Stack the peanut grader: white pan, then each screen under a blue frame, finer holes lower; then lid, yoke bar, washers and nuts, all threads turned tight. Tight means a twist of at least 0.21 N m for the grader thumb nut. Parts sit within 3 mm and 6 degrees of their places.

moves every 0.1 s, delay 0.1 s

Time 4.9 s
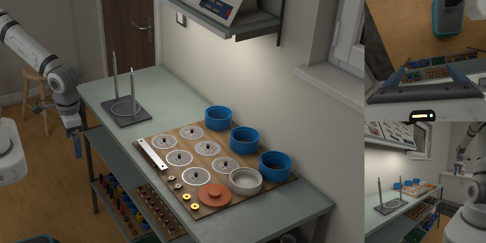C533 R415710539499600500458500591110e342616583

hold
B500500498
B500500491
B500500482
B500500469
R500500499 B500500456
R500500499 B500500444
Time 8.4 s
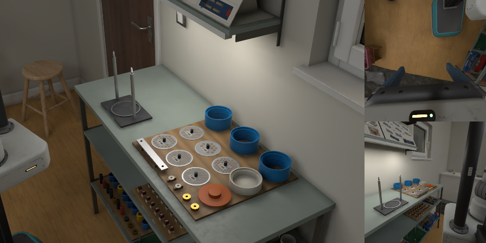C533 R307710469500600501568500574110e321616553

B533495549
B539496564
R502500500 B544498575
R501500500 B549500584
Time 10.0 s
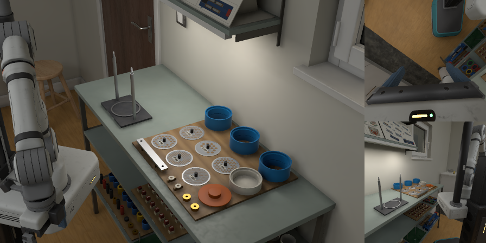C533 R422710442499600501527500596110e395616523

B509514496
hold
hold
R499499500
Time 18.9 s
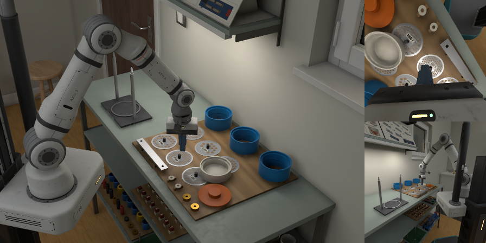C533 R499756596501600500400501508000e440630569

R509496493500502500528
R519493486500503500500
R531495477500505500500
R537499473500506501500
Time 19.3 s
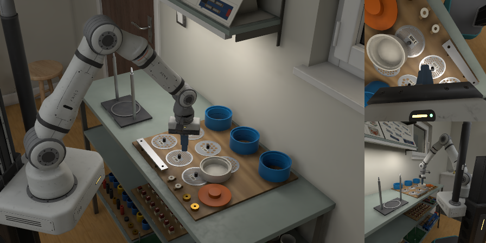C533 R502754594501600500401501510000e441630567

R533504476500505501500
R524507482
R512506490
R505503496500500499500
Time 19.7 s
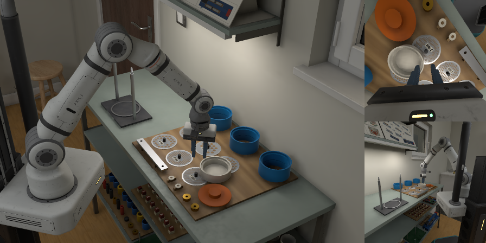C533 R515756585499600500401499517028e449634564

hold
hold
hold
R501508501
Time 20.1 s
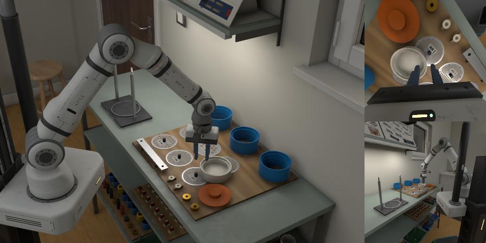C533 R516756584500600500401500517028e450635564

R501517502
R502523502
R502523501
R500519501
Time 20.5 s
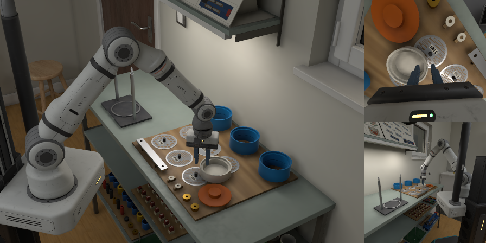C533 R517764584500600500401500517028e455639565

R500514500
R500507500
R500502500
hold
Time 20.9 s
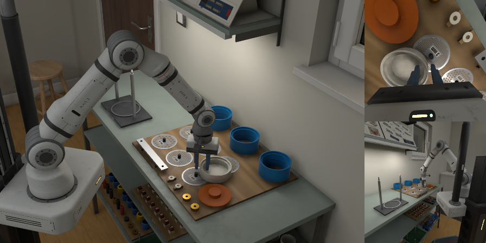C533 R517768584500600500401500517028e457641566

R499499500500500500472
R500500500
hold
hold
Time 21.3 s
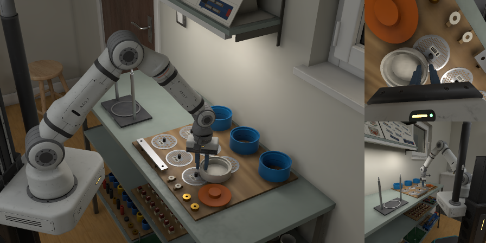C533 R517768584500600500401500517015e456641566

hold
hold
R500495500
R500488500
R500482500
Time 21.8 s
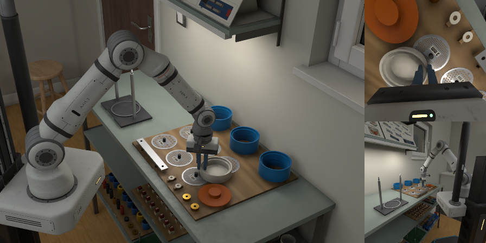C533 R517767584500600500401500517011e456640566

R499481500
R500485500
R500492500
hold
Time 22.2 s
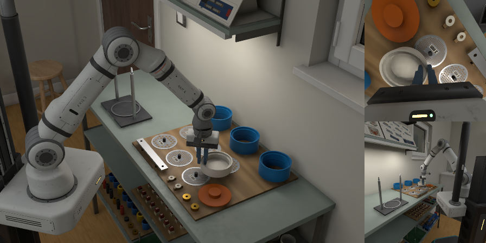C533 R517761584500600500401500517011e453637565

hold
R489496508
R477491517
R464488526
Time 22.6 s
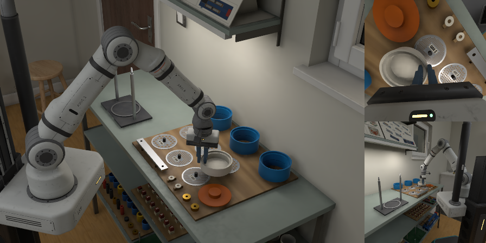C533 R515760586500600500401500517011e450635566

R458489530
R455491533500499500500
R454491534
R454491534
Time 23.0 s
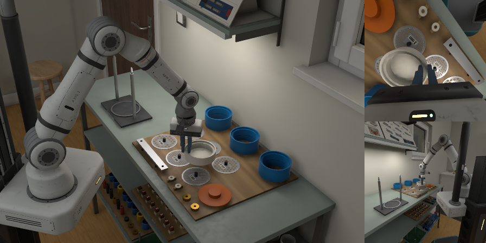C533 R500756597501600500401501516011e441630569

R454491534501499501500
R454492534501498501500
R454492534
R454492534500499500500
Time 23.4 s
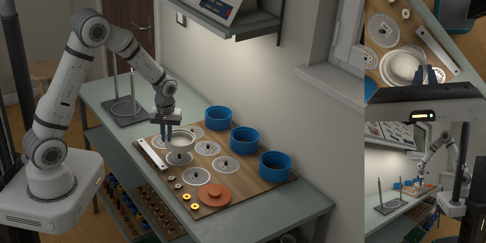C533 R482753610500600500401500514011e430626573

R454492534500499500500
R454493534500498501500
R454493534
R454494535501499501500
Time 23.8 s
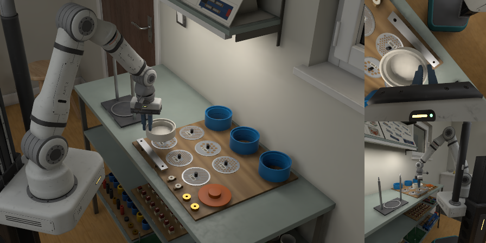C533 R463750624501600499401501513011e420623577

R454495535501499500500
R454497535
R455498535500498501500
R455499536
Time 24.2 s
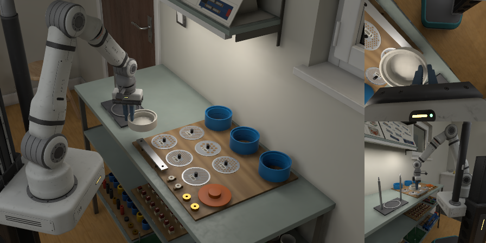C533 R445748637501600500401501511011e412622581

R456500537
R456501538500499500500
R458502540
R462503543501499501500
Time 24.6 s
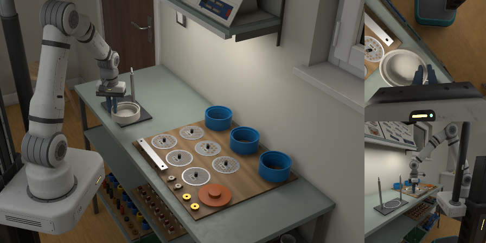C533 R427748651501600499400501509011e405624588

R466503545501499501500
R475504548
R484505551
R500508553
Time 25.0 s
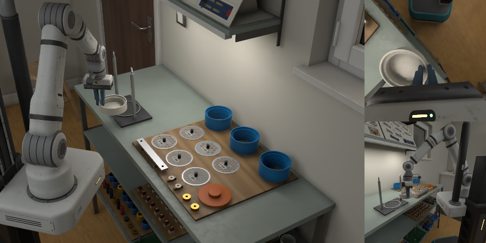C533 R413749669500600500400500508011e400630599

R512510552
R522512546
R525514538
R520517524
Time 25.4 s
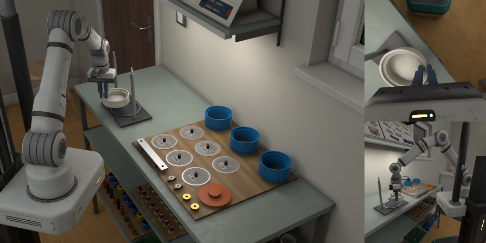C533 R416753689500600499400500508011e402642614

R513519513
R505513504
R502505501
hold
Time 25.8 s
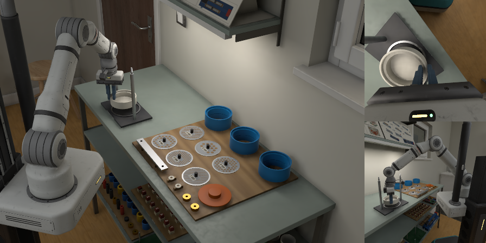C533 R422760696500600500400500508011e406649620

hold
hold
R503505496
R506511494
R506515494
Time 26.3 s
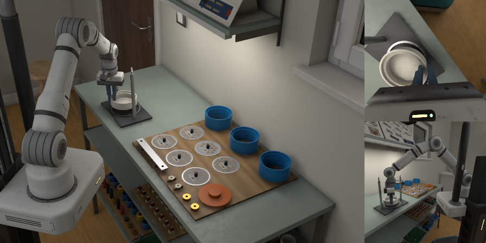C533 R423762695500600500400500508011e406650620

R504514497
R502511499
R501509500
R500505500
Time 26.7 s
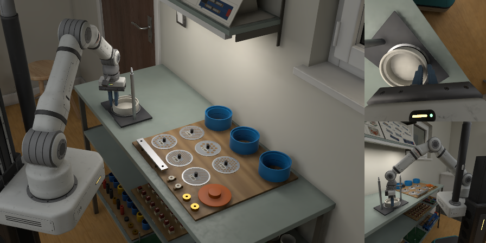C533 R424767694500600500400500508011e407651622

hold
hold
hold
R500500500500500500517
hold
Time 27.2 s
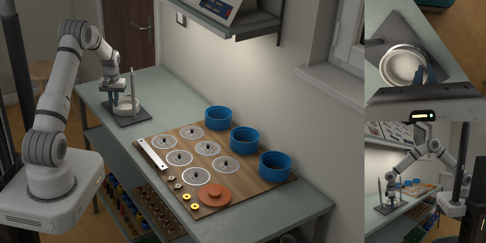C533 R424768694500600500400500508011e407652622

hold
hold
R500498500
R500488499
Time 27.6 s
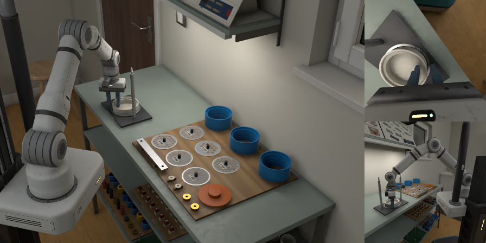C533 R424768694500600500400500508028e407652622

R500479497
R498478485
R497483472
R496487457
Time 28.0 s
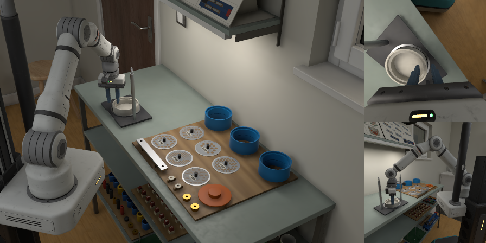C533 R423761692500600500400500508028e407648619

R496488447
R499490442
R503492442
R512495444
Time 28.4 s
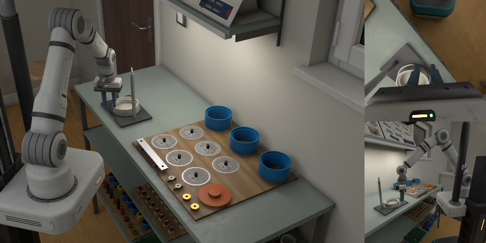C533 R422756670500600501400500508028e405632602

R520497446
R530498450
R537500455
R542500458
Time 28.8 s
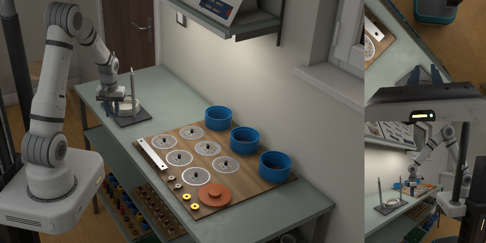C533 R429755651500600501400500508028e408627592

R544501460
R545500460
R544501460
R544500461
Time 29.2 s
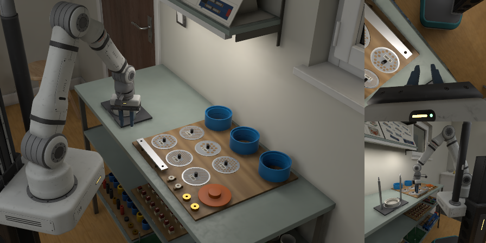C533 R449755633499600501400499508028e417624582

R545500460
R545500460499500499500
R545501460
R545501461
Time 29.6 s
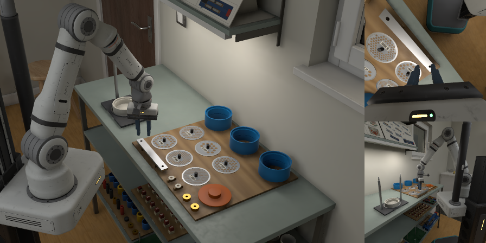C533 R464755619499600500400499508028e423624577

R545501461
R545501460
R545501460
R545502460
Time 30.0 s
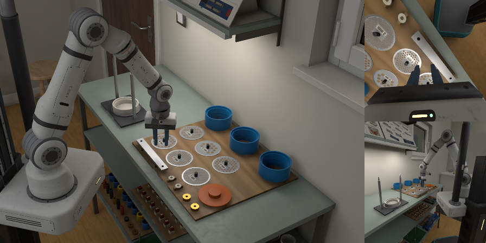C533 R484756601499600500400499508028e433626569

R546502461
R545504461
R544505462
R537507467
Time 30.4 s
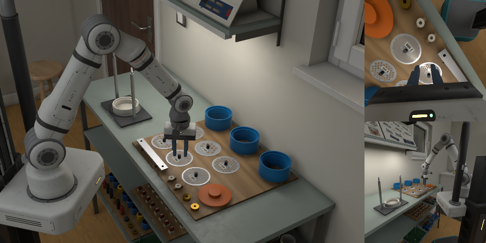C533 R499757587499600500400499508028e441629564

R528508475
R515505487
hold
hold
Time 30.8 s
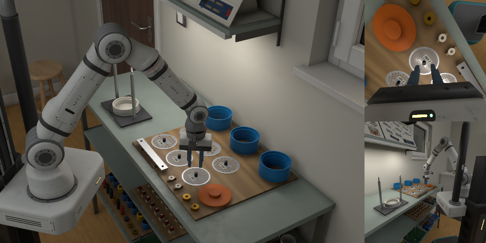C533 R511760577499600500400499508028e449633561

hold
R500500500
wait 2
R501509501
R502517502
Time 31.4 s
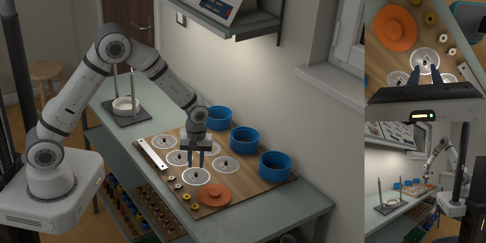C533 R511759577500600500400500508028e449633561

R502523502
R502522502
R500519501
R500514501
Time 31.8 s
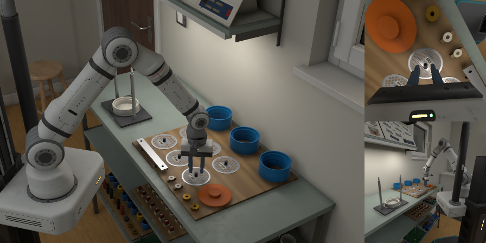C533 R512767578499600500400499508028e454637562

R499508500
hold
R500500500
R500499500500500500472
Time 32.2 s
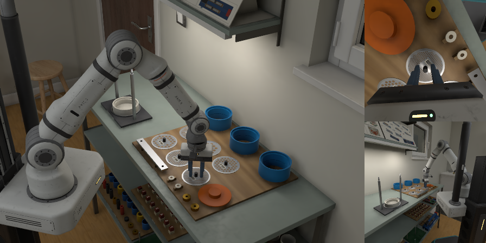C533 R511771578500600500400500508028e456639563

hold
hold
R500500500
hold
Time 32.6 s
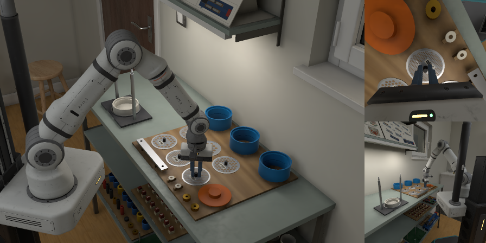C533 R511771578500600500400500508012e456639563

hold
R500499500
R500491500
R500482500
R500477500
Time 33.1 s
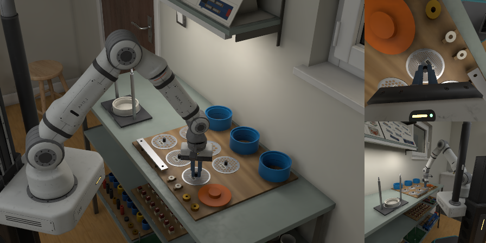C533 R511770578500600500400500508011e455639563

R500479500
R500487500
hold
hold
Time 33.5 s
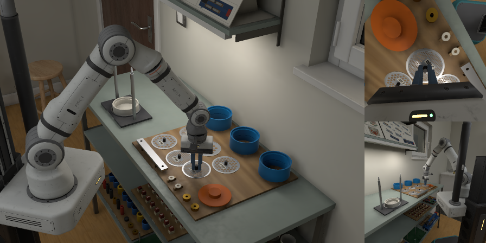C533 R511762578500600500400500508011e451635561

hold
R489497510
R477494521
R464492531
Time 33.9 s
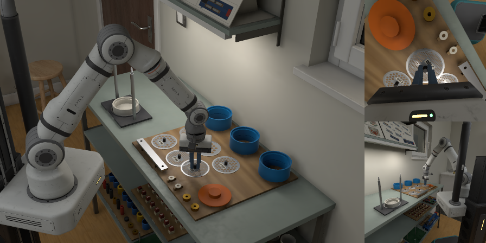C533 R509762580500600500400500508011e450634562

R458493536
R455493538
R455494540
R454495539
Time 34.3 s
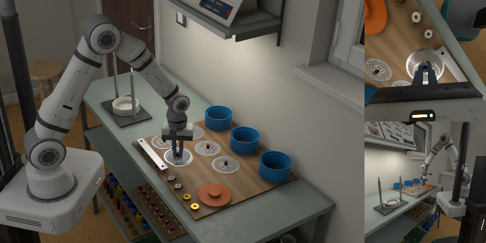C533 R490759596500600499400500508011e437628569

R455495539
R455495539
R454495540
R454496540
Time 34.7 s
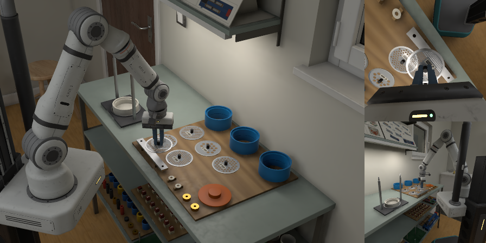C533 R472757612501600499400501508011e427625575

R454496540
R455496539
R455495540
R455495540
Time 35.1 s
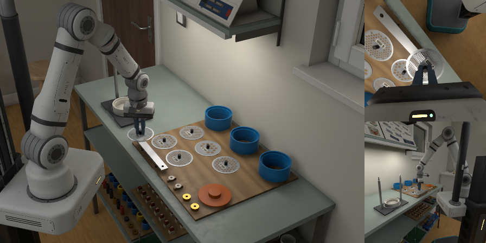C533 R454755627501600499400501508011e418624581

R455495540
R456496541
R457496542
R460497546
